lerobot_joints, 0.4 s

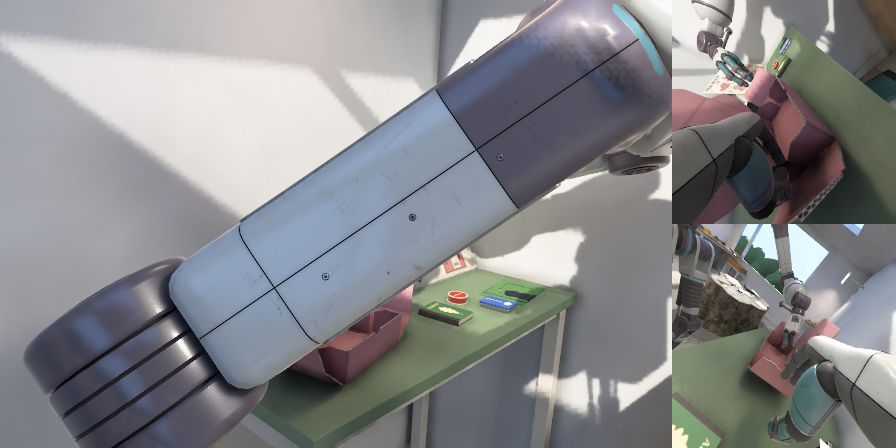R joints 66 52 -75 76 130 -68 -100, 655 -267 918, 5 29 -96, -22 94 27, 65, tips 21 15 153, 30 101 155, 6 101 155. L joints 45 46 -66 109 41 -41 -22, 601 81 837, 43 8 -90, -25 97 -3, 0, tips 24 -47 132, 28 -65 136, 9 -56 79. Torso joints 565. Base. Camera -67 669 1267, 69 -69 -21, -70 -71 3
{"right_j1.pos": 66.4, "right_j2.pos": 52.4, "right_j3.pos": -74.7, "right_j4.pos": 76.0, "right_j5.pos": 129.5, "right_j6.pos": -68.4, "right_j7.pos": -99.9, "right_grip.pos": 55, "right_thumb_x.pos": 21.1, "right_thumb_y.pos": 15.3, "right_thumb_z.pos": 153.3, "right_index_x.pos": 29.7, "right_index_y.pos": 100.8, "right_index_z.pos": 154.7, "right_middle_x.pos": 6.0, "right_middle_y.pos": 101.0, "right_middle_z.pos": 154.6, "left_j1.pos": 45.1, "left_j2.pos": 45.8, "left_j3.pos": -66.2, "left_j4.pos": 108.9, "left_j5.pos": 40.7, "left_j6.pos": -41.1, "left_j7.pos": -21.6, "left_grip.pos": 0, "left_thumb_x.pos": 24.0, "left_thumb_y.pos": -47.1, "left_thumb_z.pos": 132.2, "left_index_x.pos": 27.6, "left_index_y.pos": -65.2, "left_index_z.pos": 136.1, "left_middle_x.pos": 8.9, "left_middle_y.pos": -55.9, "left_middle_z.pos": 78.6, "t1.pos": 564.6, "forward.pos": 0.0, "left.pos": 0.0, "turn_left.pos": 0.0}

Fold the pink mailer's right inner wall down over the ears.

{"right_j1.pos": 58.6, "right_j2.pos": 45.2, "right_j3.pos": -68.1, "right_j4.pos": 60.0, "right_j5.pos": 142.4, "right_j6.pos": -79.5, "right_j7.pos": -114.3, "right_grip.pos": 55, "right_thumb_x.pos": 21.8, "right_thumb_y.pos": 14.7, "right_thumb_z.pos": 153.3, "right_index_x.pos": 29.7, "right_index_y.pos": 101.5, "right_index_z.pos": 154.6, "right_middle_x.pos": 6.2, "right_middle_y.pos": 100.9, "right_middle_z.pos": 154.6, "left_j1.pos": 45.0, "left_j2.pos": 45.7, "left_j3.pos": -66.4, "left_j4.pos": 108.6, "left_j5.pos": 40.5, "left_j6.pos": -41.1, "left_j7.pos": -21.7, "left_grip.pos": 0, "left_thumb_x.pos": 27.8, "left_thumb_y.pos": -67.4, "left_thumb_z.pos": 120.6, "left_index_x.pos": 32.6, "left_index_y.pos": -44.3, "left_index_z.pos": 121.4, "left_middle_x.pos": 8.9, "left_middle_y.pos": -56.0, "left_middle_z.pos": 78.5, "t1.pos": 564.0, "forward.pos": 0.0, "left.pos": 0.0, "turn_left.pos": 0.0}
